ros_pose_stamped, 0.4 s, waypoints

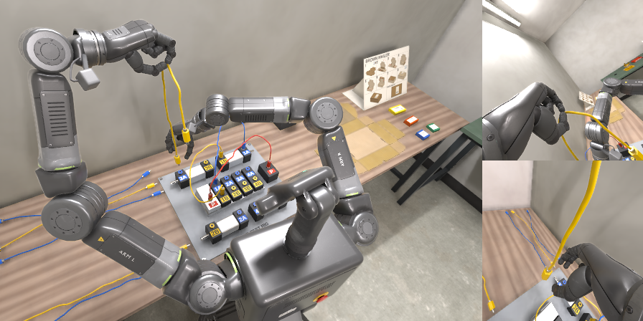R 467 167 1135, -16 18 -97, 78 63 -1, 42, tips 15 18 125, 24 76 126, 6 75 126, -10 40 66, -22 39 60. L 389 186 1511, 16 -64 -75, -18 73 -66, 0, tips 18 -38 107, 19 -53 108, 7 -45 63, -10 -43 56, -22 -42 51. Base. Camera -171 291 1863, 56 -32 -76, -39 -92 10
right_pose: {position: {x: 0.4669, y: 0.1669, z: 1.1348}, orientation: {x: -0.429, y: -0.895, z: -0.047, w: 0.113}}
right_gripper: {position: 0.0422}
right_thumb: {thumb_x: 0.0148, thumb_y: 0.0185, thumb_z: 0.1247}
right_index: {index_x: 0.0239, index_y: 0.0759, index_z: 0.1259}
right_middle: {middle_x: 0.0059, middle_y: 0.0755, middle_z: 0.1257}
right_ring: {ring_x: -0.0100, ring_y: 0.0400, ring_z: 0.0661}
right_little: {little_x: -0.0215, little_y: 0.0388, little_z: 0.0600}
left_pose: {position: {x: 0.3889, y: 0.1864, z: 1.5115}, orientation: {x: -0.112, y: 0.929, z: -0.351, w: 0.043}}
left_gripper: {position: 0.0000}
left_thumb: {thumb_x: 0.0176, thumb_y: -0.0383, thumb_z: 0.1071}
left_index: {index_x: 0.0190, index_y: -0.0526, index_z: 0.1084}
left_middle: {middle_x: 0.0067, middle_y: -0.0450, middle_z: 0.0625}
left_ring: {ring_x: -0.0101, ring_y: -0.0427, ring_z: 0.0557}
left_little: {little_x: -0.0220, little_y: -0.0420, little_z: 0.0507}
base: {forward: 0.0000, left: 0.0000, turn_left: 0.000}

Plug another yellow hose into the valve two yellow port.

right_pose: {position: {x: 0.4282, y: 0.2118, z: 1.1453}, orientation: {x: -0.430, y: -0.896, z: -0.040, w: 0.106}}
right_gripper: {position: 0.0419}
right_thumb: {thumb_x: 0.0147, thumb_y: 0.0187, thumb_z: 0.1247}
right_index: {index_x: 0.0239, index_y: 0.0757, index_z: 0.1259}
right_middle: {middle_x: 0.0059, middle_y: 0.0754, middle_z: 0.1257}
right_ring: {ring_x: -0.0101, ring_y: 0.0402, ring_z: 0.0653}
right_little: {little_x: -0.0213, little_y: 0.0388, little_z: 0.0601}
left_pose: {position: {x: 0.3890, y: 0.1862, z: 1.5118}, orientation: {x: -0.112, y: 0.928, z: -0.352, w: 0.043}}
left_thumb: {thumb_x: 0.0184, thumb_y: -0.0473, thumb_z: 0.1015}
left_index: {index_x: 0.0208, index_y: -0.0439, index_z: 0.1027}
left_middle: {middle_x: 0.0067, middle_y: -0.0447, middle_z: 0.0632}
left_ring: {ring_x: -0.0107, ring_y: -0.0422, ring_z: 0.0563}
left_little: {little_x: -0.0216, little_y: -0.0420, little_z: 0.0506}
base: {forward: 0.0001, left: -0.0001, turn_left: 0.000}
